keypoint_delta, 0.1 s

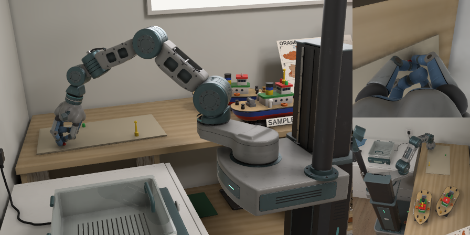R -437 533 1337, -34 94 0, -66 -24 71, 0, tips 0 7 146, 14 0 157, 0 18 159, 24 0 98. Base. Camera 557, -1 32 95, 100 4 0

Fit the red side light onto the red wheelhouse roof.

R500500501500500499500501499t500501499i500500501m500496498r500500500 B500500500
